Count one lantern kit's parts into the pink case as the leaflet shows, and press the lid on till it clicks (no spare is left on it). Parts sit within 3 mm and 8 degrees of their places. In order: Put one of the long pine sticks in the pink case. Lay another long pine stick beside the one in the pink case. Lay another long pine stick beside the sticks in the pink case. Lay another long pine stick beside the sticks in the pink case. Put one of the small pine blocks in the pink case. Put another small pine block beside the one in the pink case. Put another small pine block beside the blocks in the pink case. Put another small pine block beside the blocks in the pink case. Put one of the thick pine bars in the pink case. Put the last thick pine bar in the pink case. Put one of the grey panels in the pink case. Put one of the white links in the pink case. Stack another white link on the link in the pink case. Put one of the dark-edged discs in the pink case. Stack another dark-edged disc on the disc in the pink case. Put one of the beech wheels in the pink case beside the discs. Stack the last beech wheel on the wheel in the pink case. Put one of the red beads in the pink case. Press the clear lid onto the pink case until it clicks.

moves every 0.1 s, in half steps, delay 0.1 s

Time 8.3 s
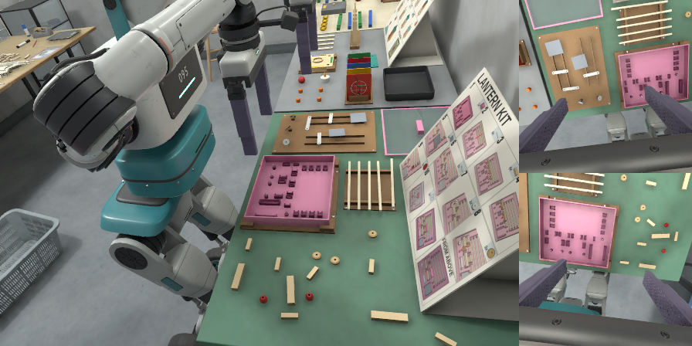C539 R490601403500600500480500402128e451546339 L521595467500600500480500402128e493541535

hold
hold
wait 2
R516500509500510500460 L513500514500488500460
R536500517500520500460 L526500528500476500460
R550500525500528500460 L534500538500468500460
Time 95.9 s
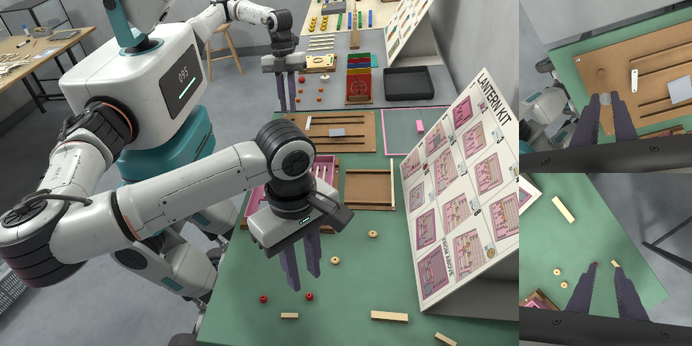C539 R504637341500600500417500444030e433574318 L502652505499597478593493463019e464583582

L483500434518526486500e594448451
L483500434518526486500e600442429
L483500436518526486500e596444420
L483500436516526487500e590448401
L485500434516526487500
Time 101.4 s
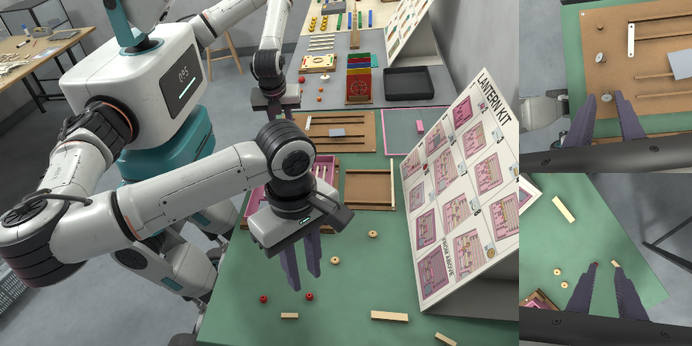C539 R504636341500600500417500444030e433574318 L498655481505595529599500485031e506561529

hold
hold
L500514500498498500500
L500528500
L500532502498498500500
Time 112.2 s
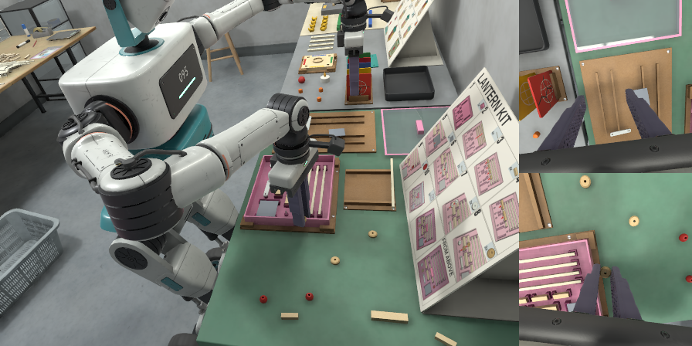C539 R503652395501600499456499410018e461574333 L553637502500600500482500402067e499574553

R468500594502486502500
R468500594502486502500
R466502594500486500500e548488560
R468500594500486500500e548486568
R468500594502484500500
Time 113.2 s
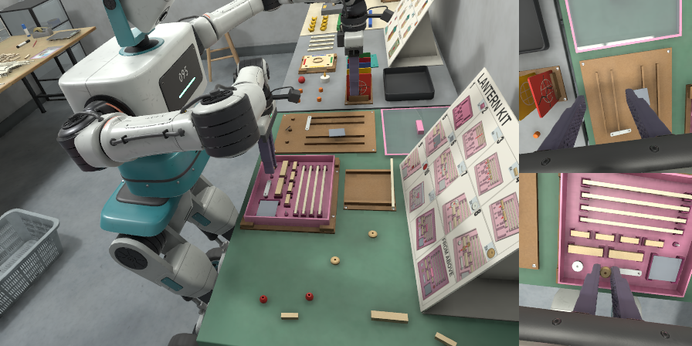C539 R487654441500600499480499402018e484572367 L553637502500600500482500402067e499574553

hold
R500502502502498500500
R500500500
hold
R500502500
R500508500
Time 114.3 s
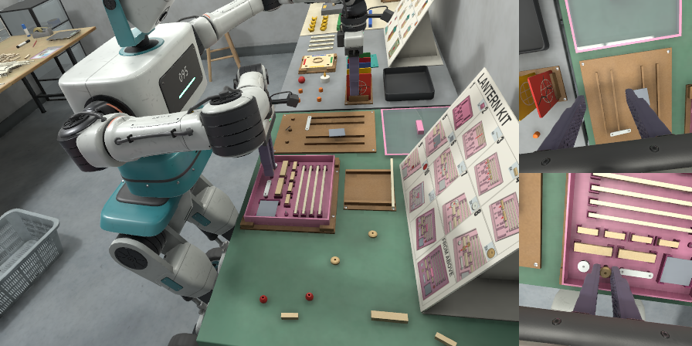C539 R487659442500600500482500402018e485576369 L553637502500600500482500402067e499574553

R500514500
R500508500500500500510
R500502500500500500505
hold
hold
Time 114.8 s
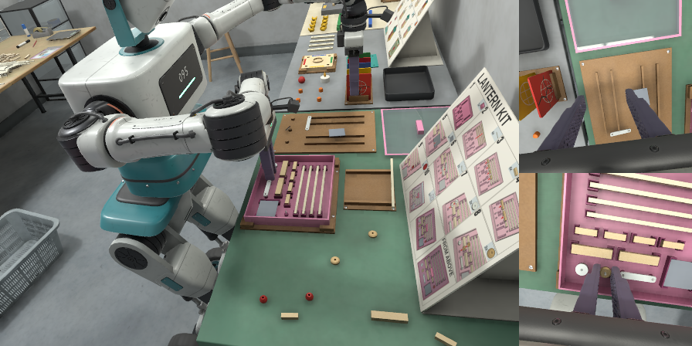C539 R487662442500600500482500402028e485577369 L553637502500600500482500402067e499574554

R500490500
R500474500
R507460484500500500507
R522456455e479472455
R533466428e468478433
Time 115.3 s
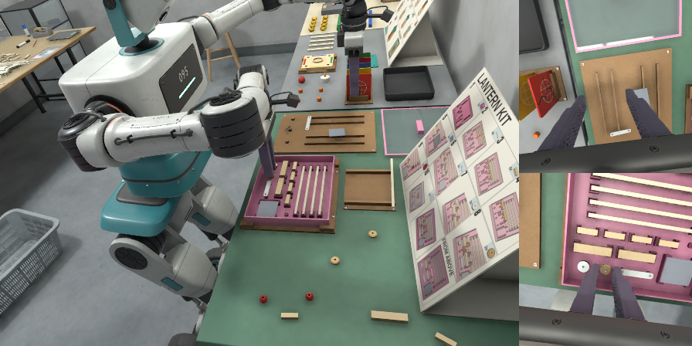C539 R488656440500600500482500402023e483572364 L553637502500600500482500402067e499574554

R538482413
R541494406
R545500406
R545502406
R543500406
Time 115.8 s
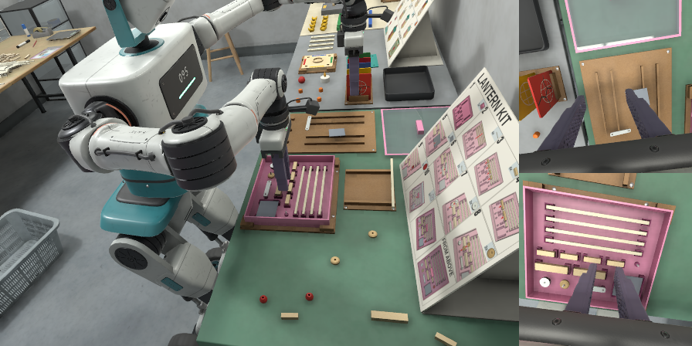C539 R499652416500600501482501402030e472573344 L553636502500600500482500402067e499574554

R543500406
R543500406e461502459
R543500406e465500466
R545500406
R543502408
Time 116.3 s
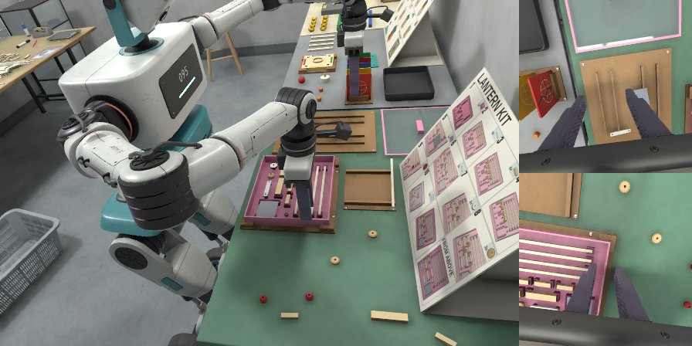C539 R511652390500600501482500402030e461575333 L553636502500600500482500402067e499574554

R541504410
R534510426
R522516449
R513516473
hold
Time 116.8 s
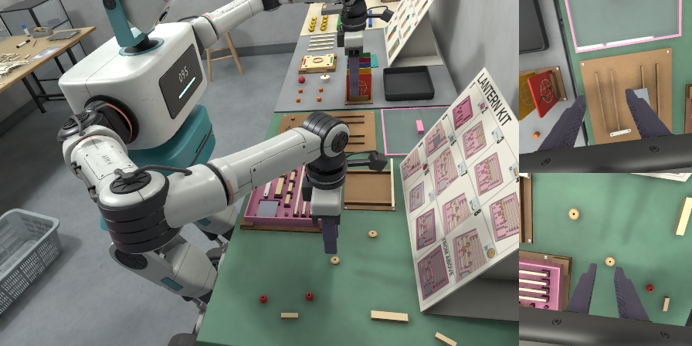C539 R519655371500600501482500402030e457578329 L553637502500600500482500402067e499574554

R502502498
R500500500
hold
R500514500
R500538500
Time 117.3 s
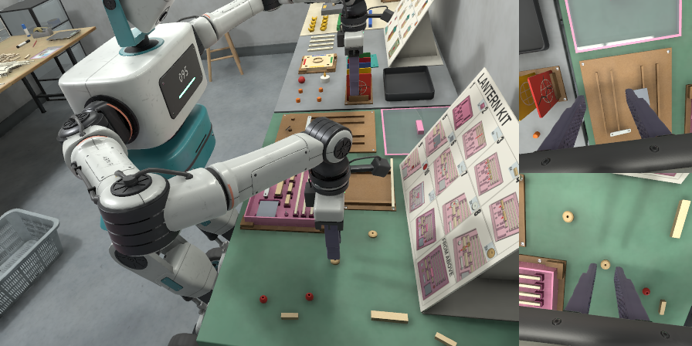C539 R520656370500600500482500402030e457579329 L553636502500600500482500402067e499574553

R500550500
R500542500
R500526500
hold
hold
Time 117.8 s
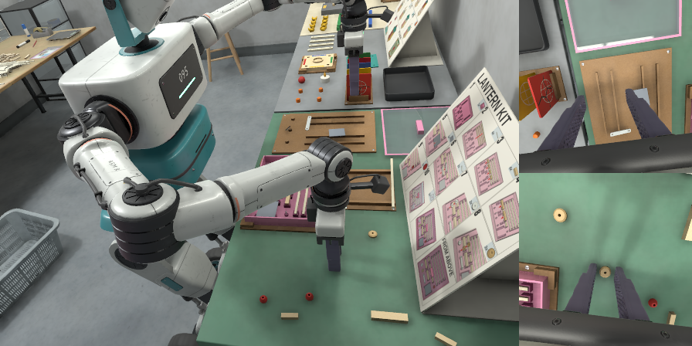C539 R520665370500600500482500402030e458583330 L553637502500600500482500402067e499574553

R500500500500500500484
hold
hold
hold
R500496500
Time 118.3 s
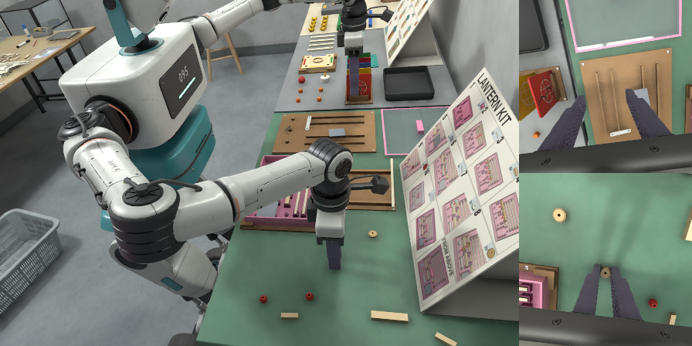C539 R520665370500600500482500402018e458583330 L553637502500600500482500402067e499574553

R500480500
R499462504e496478499
R490446522e498470502
R478440545e501468506
R467456570
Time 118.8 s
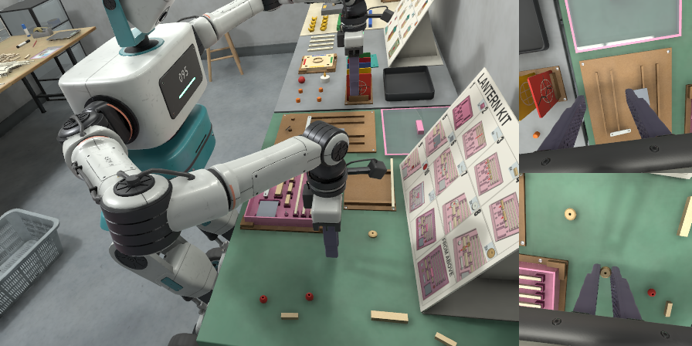C539 R517653377501600500482500402018e458577330 L553637502500600500482500402067e499574553

R460480587
R456496596
R456500598
R456500596
R454502597
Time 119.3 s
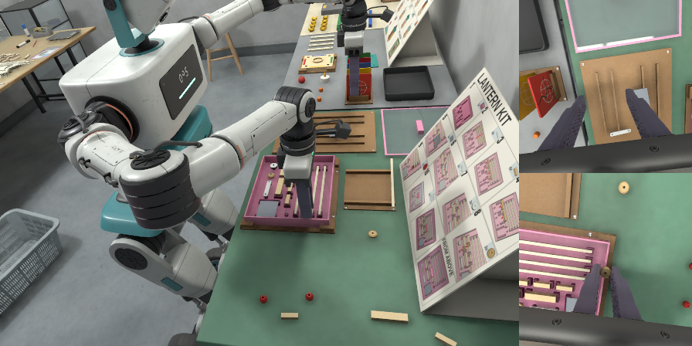C539 R506652400500600499482499402018e466574338 L553636502500600500482500402067e499574553

R454502599e543488551
R456500598
R456500596
R456500596
R457504594
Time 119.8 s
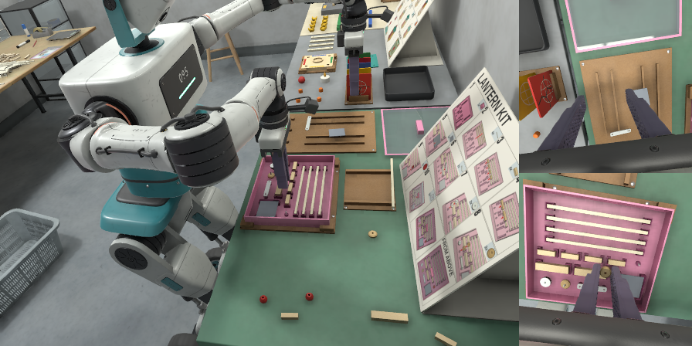C539 R494652427500600499481499402018e478572355 L553637502500600500482500402067e499574553

R460508587
R470514567
R482518542
R491512518
hold
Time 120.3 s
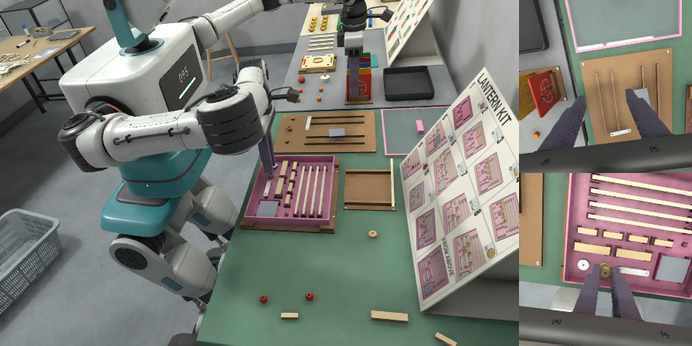C539 R487655442500600500482500402018e484573369 L553637502500600500482500402067e499574553

R500500500
hold
hold
R500504500
R500510500
R500514500
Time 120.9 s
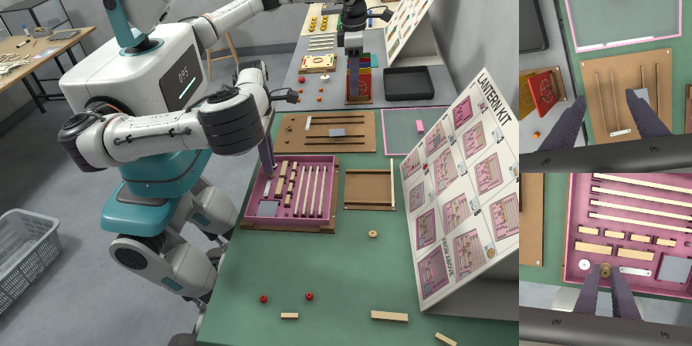C539 R487656442500600500482500402018e485574369 L553637502500600500482500402067e499574553

R500514500e501498504
R500512500e500496502
R500508498e500500502
R500508500e502508500
R500506500500500500510
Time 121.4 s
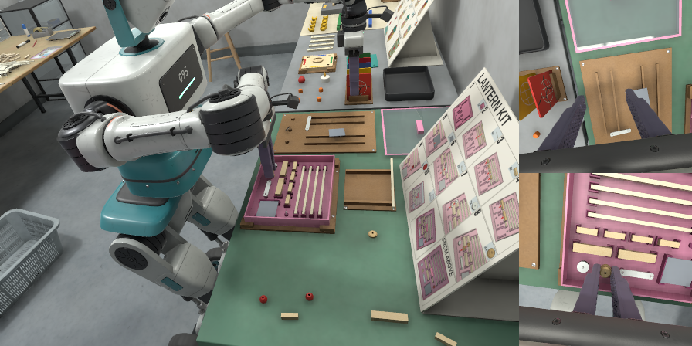C539 R487659442500600500482500402018e485574369 L553636502500600500482500402067e499574553

R500504500500500500505
hold
hold
hold
hold
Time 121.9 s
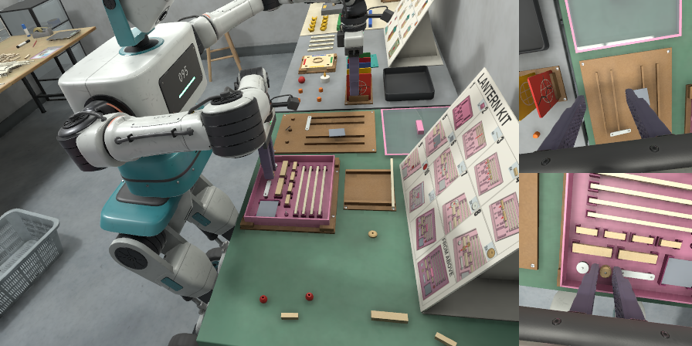C539 R487660442500600500482500402023e485575369 L553637502500600500482500402067e499574554

R500496500
R501482496
R504468487500500500504
R508464458
R514472426
R518484407
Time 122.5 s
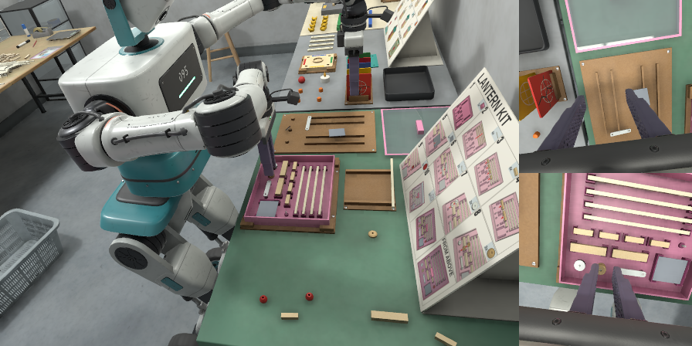C539 R488654436500600500482500402027e481572360 L553637502500600500482500402067e499574554

R519494398
R520498396
R520500396e437500421
R518502396
R519500398
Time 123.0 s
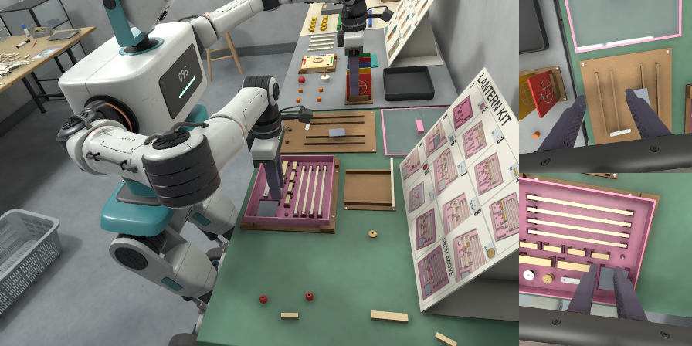C539 R493652408500600501482501402027e464573337 L553637502500600500482500402067e499574554

R521500398
R520500396
R520500396
R520500396e442506465
R521500398e448504472
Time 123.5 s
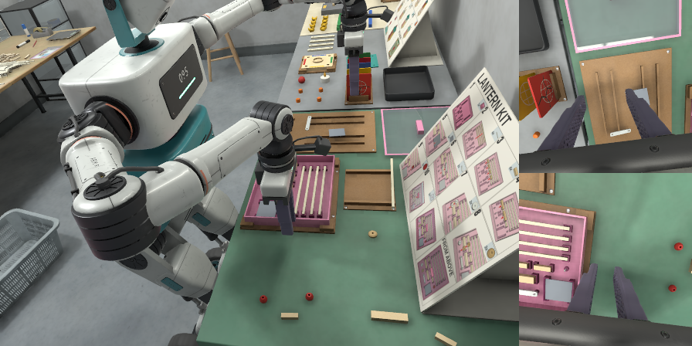C539 R499652380500600501482501402027e447576323 L553636502500600500482500402067e499574554

R521500398e453506477
R521504400
R519508409
R513514432
R508516456
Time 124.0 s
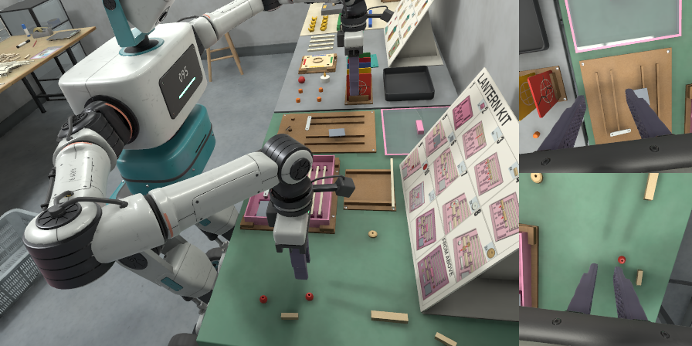C539 R504653354500600501482501402027e437579319 L553637502500600500482500402067e499574554

R504512479
hold
hold
hold
hold
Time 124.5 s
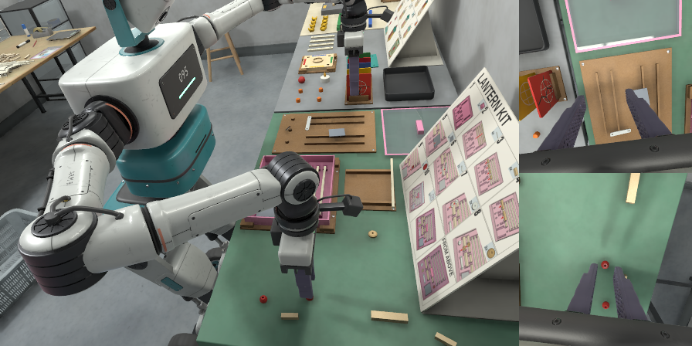C539 R505655350500600500482500402027e437580319 L553637502500600500482500402067e499574553

R500526500
R500548500
R500548500
R500532500
R500516500
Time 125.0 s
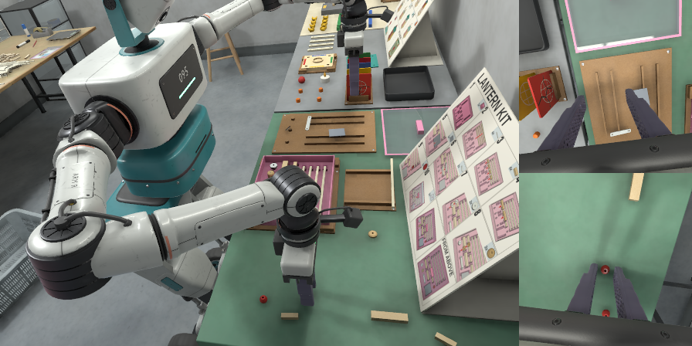C539 R505664350500600500482500402027e438583319 L553637502500600500482500402067e499574553

hold
R500500500
R500500500500500500484
R500500500
hold
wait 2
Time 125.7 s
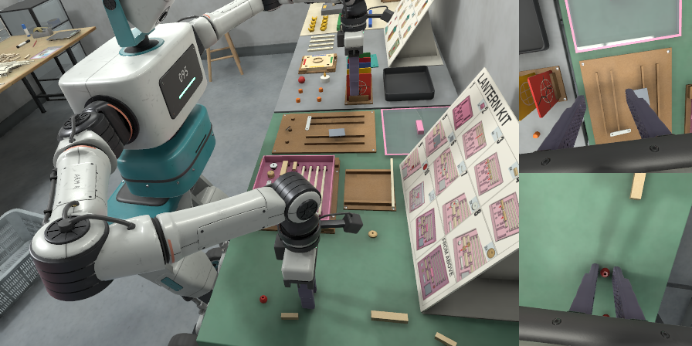C539 R505665350500600500482500402015e438583319 L553637502500600500482500402067e499574553

hold
R500496500
R500480500
R499462504
R497446525e500476502
R491442549
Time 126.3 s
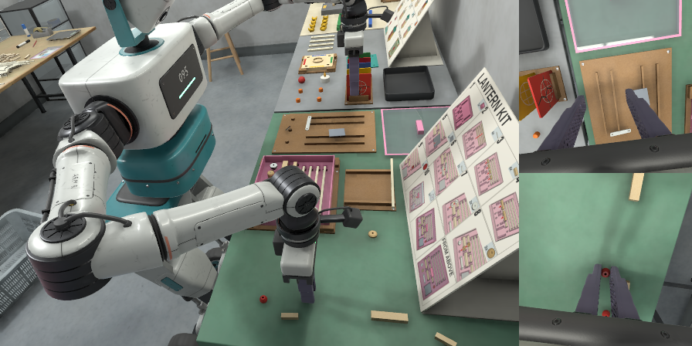C539 R504659351500600500481500402015e437580319 L553637502500600500482500402067e499574553

R486458576 L500500500
R484480597500500500500
R484496605
R482500607e555486530
R482500605e558482535
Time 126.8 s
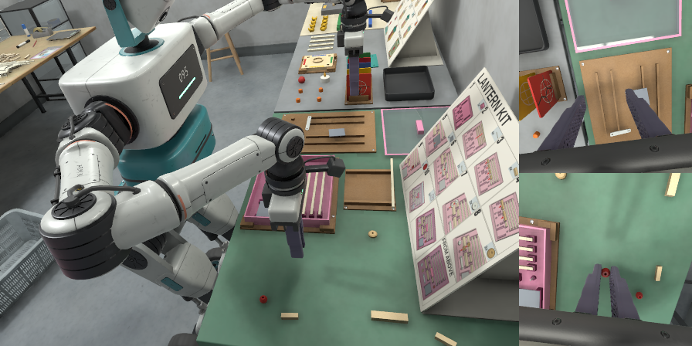C539 R501652374500600499481499402015e448576324 L553637502500600500482500402067e499574553

R482500605
R484504603
R484510595
R488514574
R493516546
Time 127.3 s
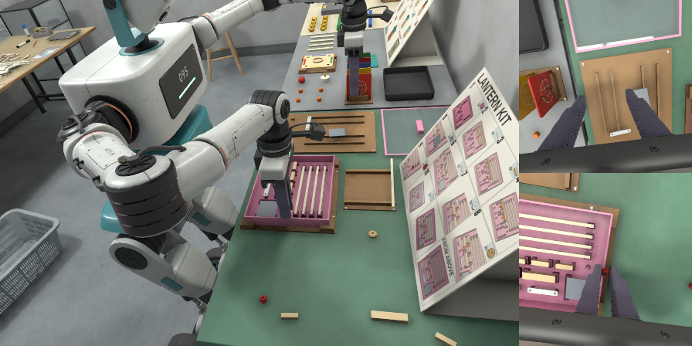C539 R496653401500600499482499402015e464574336 L553637502500600500482500402067e499574553

R498512521
hold
R500500500
hold
R500502500
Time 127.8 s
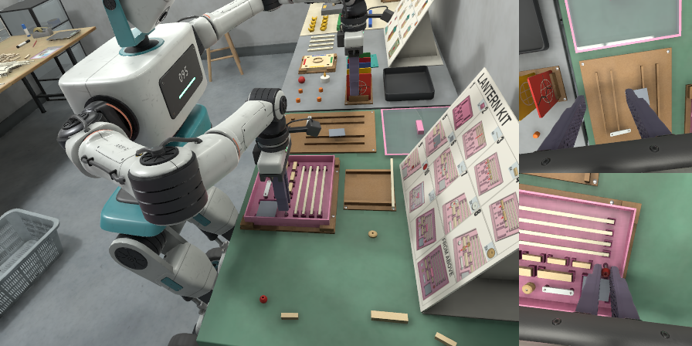C539 R495655405500600500481500402015e466575337 L553637502500600500482500402067e499574553

R500508500
R500516498
R500518498
R500516500
R500516500
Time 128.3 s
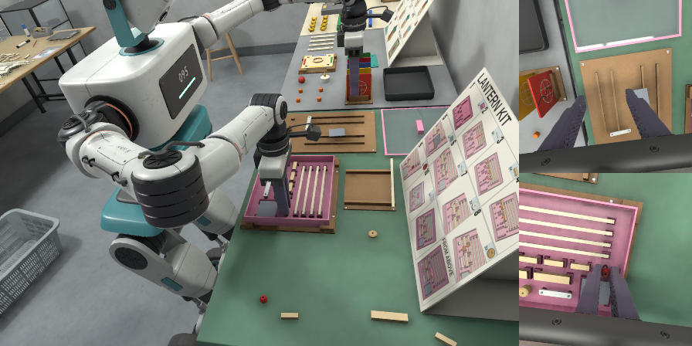C539 R495659405500600500482500402015e466577337 L553637502500600500482500402067e499574553

R500516500
R500512500e503500504
R500508500500500500510e500494500
R500504500500500500505e500498500
hold
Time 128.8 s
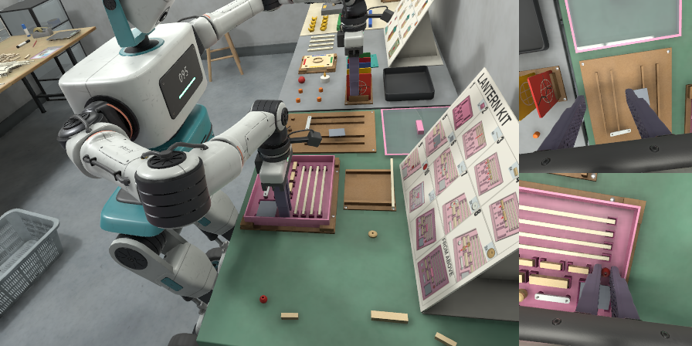C539 R495662405500600500482500402025e467577338 L553637502500600500482500402067e499574553

hold
hold
hold
R500496500 L502500498
R500482500 L516500491499502496500
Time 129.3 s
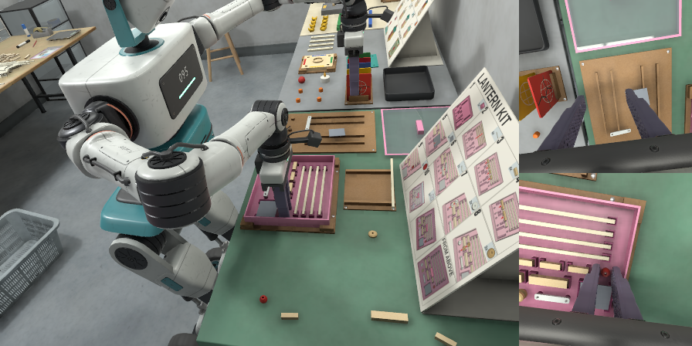C539 R495661405500600500482500402020e467577338 L553636502500600500482500402067e499574553

R500464500 L535500481498502492500
R499440496 L559500466498500488500
R498420488 L577502454497498484500
R495412474 L586516450496500480500
R490418457 L588532450496500478500
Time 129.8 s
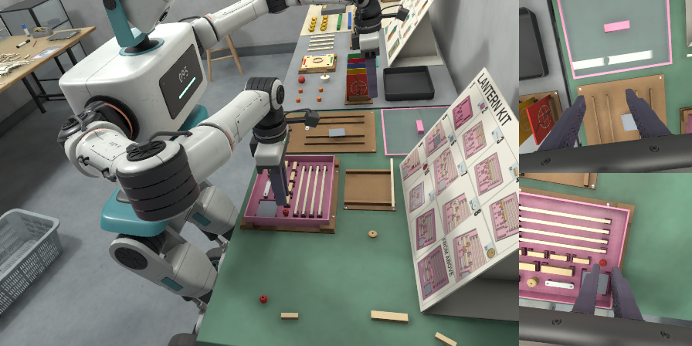C539 R495644402501600500482500402020e462570335 L570638492511599498481500402067e505575543

R485440434e439482457 L590532450496500478500
R481466414e427498449 L590524448496500478500
R479486406e421512448 L582532451498500478500
R479496404e417522451 L571544459498500480500
R479500402e416526457 L546548477497500484500
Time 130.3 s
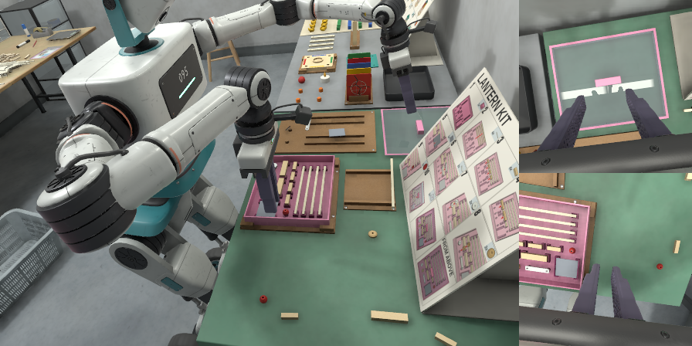C539 R489635377501600501482501402020e442570322 L593649479530595494481500402067e511581527

R479502402e420526467 L522540489498500488500
R479502404e424524474 L508522498498500492500
R483504412 L502508500
R487506433
R489508455
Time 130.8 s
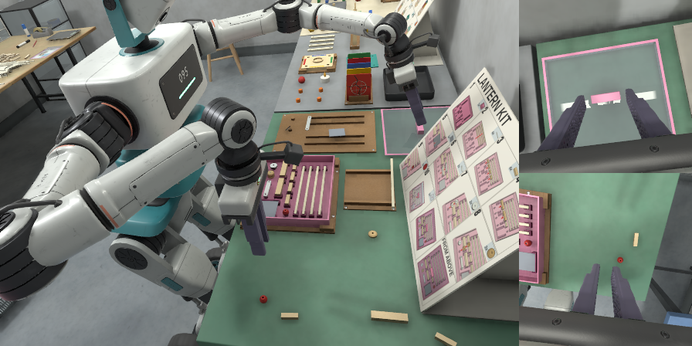C539 R485636355500600500482501402020e422577315 L595653478534594494481500402067e511584527

R495506476
hold
hold
hold
L500522500
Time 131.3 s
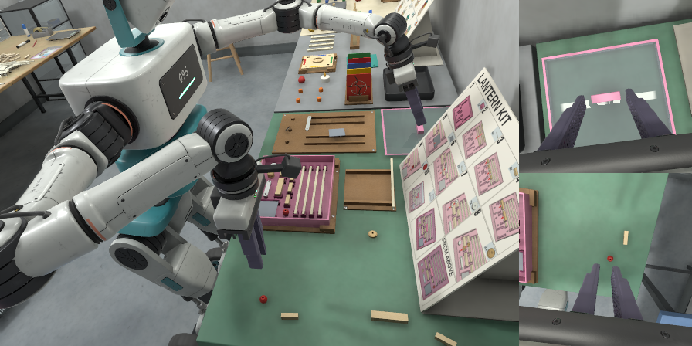C539 R484637353500600500482500402020e420578315 L595653478534594493481500402067e511584527

L500544500500498500500
L500546500
L500530500
L500514498
hold
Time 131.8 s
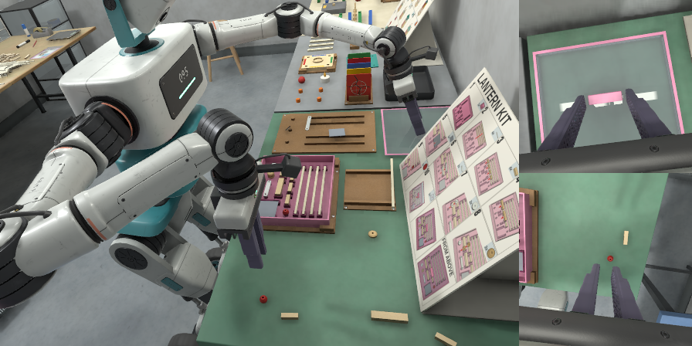C539 R484637353500600500482500402020e420578315 L595662478534594494482500402067e512588526

L500500500
L500500500500500500481
hold
L500500500
hold
L500496500
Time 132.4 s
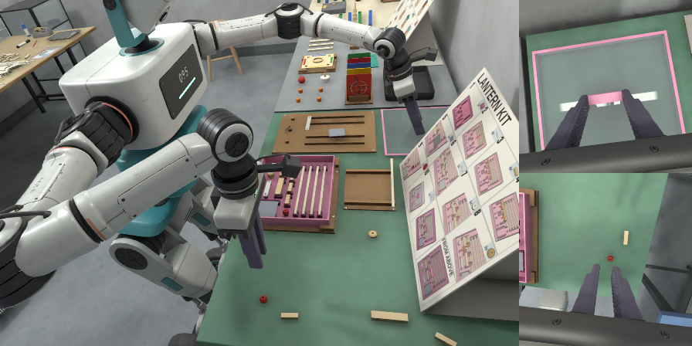C539 R484637353500600500482500402020e420578315 L595662478534594494482500402055e512588526

L500482500
L498460500
L481442508
L459436518e484456552
L432454530
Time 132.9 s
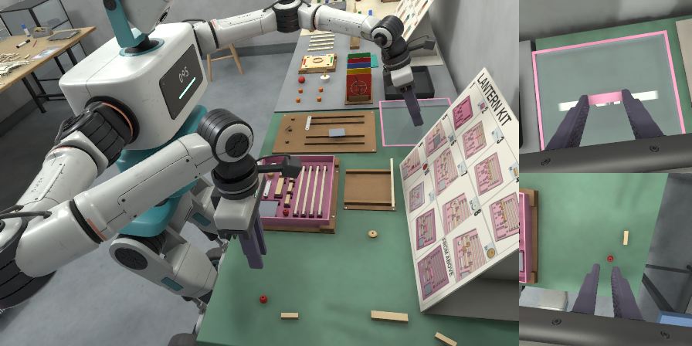C539 R484637353500600500482500402020e420578315 L591651480535594494482500402055e510582532

L412478538
L401496536
L398500528
L394500513
L393502497
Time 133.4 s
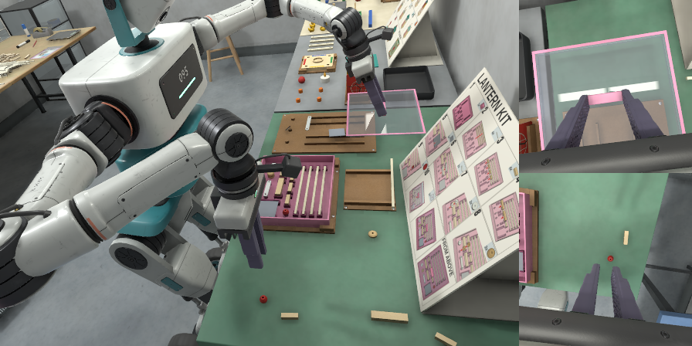C539 R484637353500600500482500402020e420578315 L565648487535594494482500402055e499579554

L394502480
L400500467
L405500453e506486489
L411500442
L415500431500502502500
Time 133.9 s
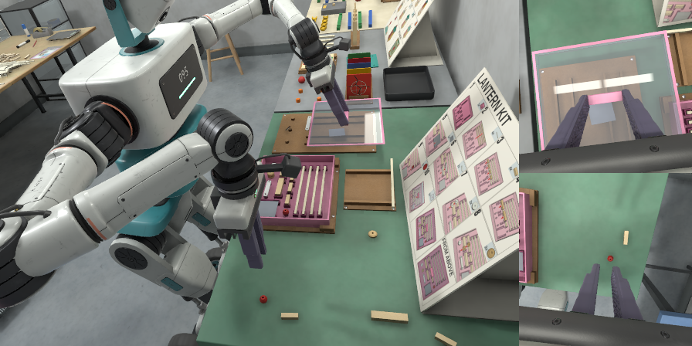C539 R484637353500600500482500402020e420578315 L538648478535594494482500402055e498576554

L420502426
L426502423
L431500418
L436500415
L440500412
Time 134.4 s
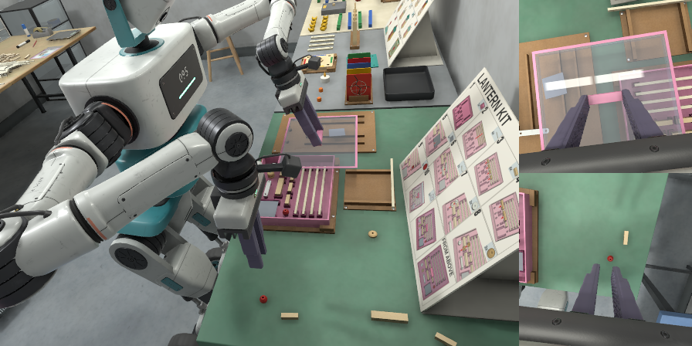C539 R484637353500600500482500402020e420578315 L518648456534594494482501402055e509574533

L441500410e524490393
L444500411e513488389
L448502412
L453506418
L465512436
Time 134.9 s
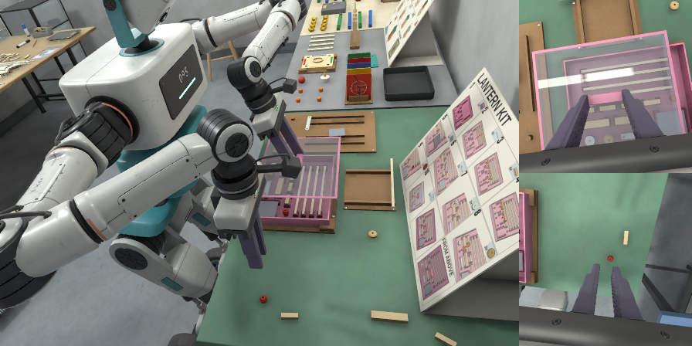C539 R484637353500600500482500402020e420578315 L504649432534594494482501402055e512573503

L476516460
L488510482
hold
hold
hold
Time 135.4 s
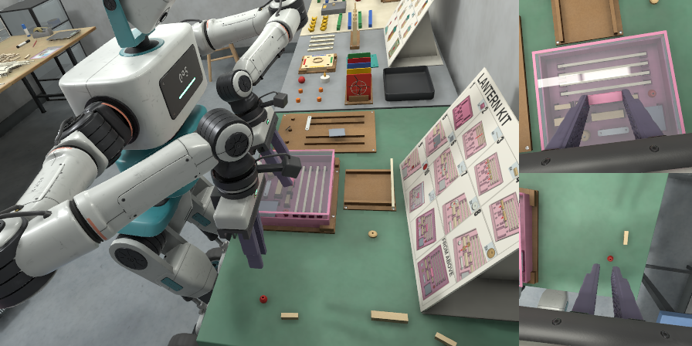C539 R484637353500600500482500402020e420578315 L501651427534594494481500402055e511574497

L498506500
L498510500
L498512500
L498510500
L500510500
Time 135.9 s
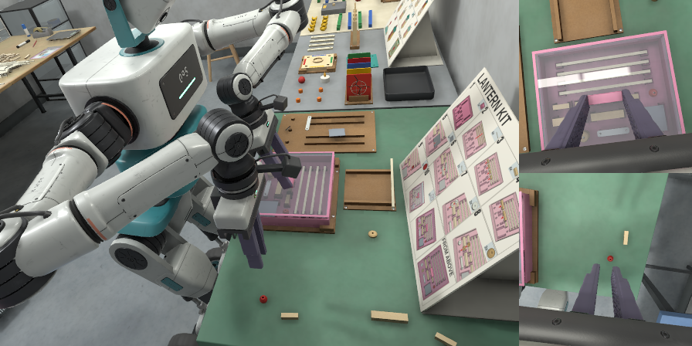C539 R484637353500600500482500402020e420578315 L500653427534594494481500402055e511575496

L500508500
L500508500
L498510500
L498510500
L498512500500500500500
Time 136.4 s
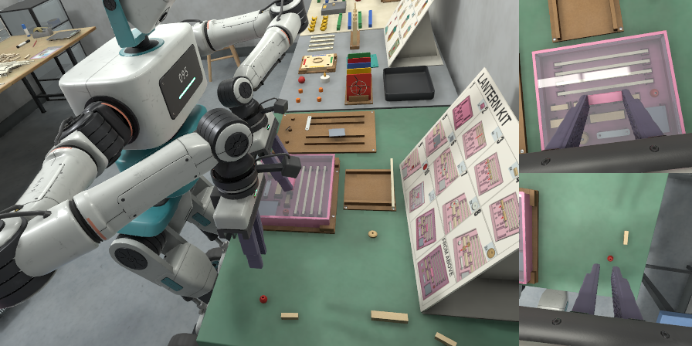C539 R484637353500600500482500402020e420578315 L500655427534594493481500402055e511576496

L498516500
L498520500
hold
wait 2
L496510501
L496502501
